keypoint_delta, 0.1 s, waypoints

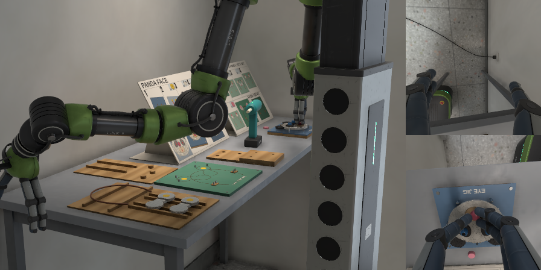R 401 440 2178, 0 100 0, -43 0 -90, 4, tips 0 -11 146, 12 10 147, -12 11 147. L -405 428 1103, -17 99 -3, -81 -12 57, 126, tips 0 75 145, 12 -74 147, -12 -74 147. Base. Camera 495, 0 23 97, 100 0 0

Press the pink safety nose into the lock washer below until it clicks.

R501497500496499496500499504t500506498i500494498m500494498 L500500500499501499499501499 B500500500
